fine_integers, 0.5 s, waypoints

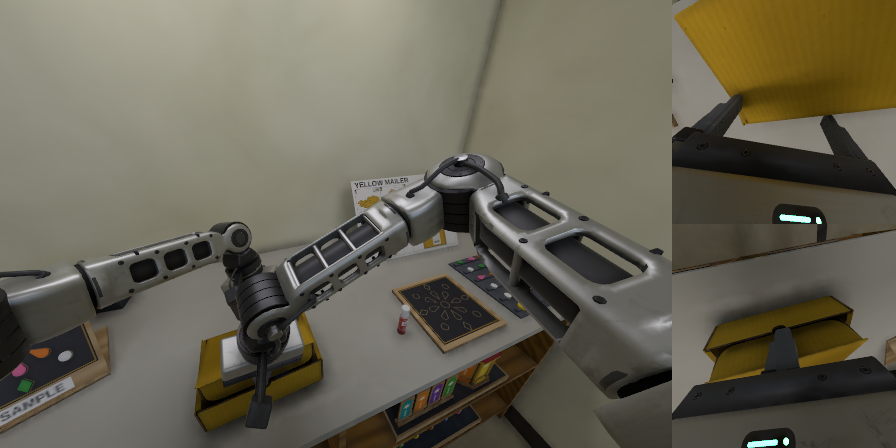R 375 22 867, 17 16 -97, -12 98 14, 0. L 503 -3 860, -18 -22 -96, 36 89 -28, 110. Base. Camera 126 -30 1284, 84 -29 -47, -32 -95 0
37460,2167,86732,-1586,29472,2306,0,50320,-260,85994,-5880,-29204,3888,11000,0,0,0

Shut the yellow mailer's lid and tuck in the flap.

34902,-261,89258,-1585,29494,2256,4,50249,-142,84385,-6356,-29355,2536,11000,4,4,-3
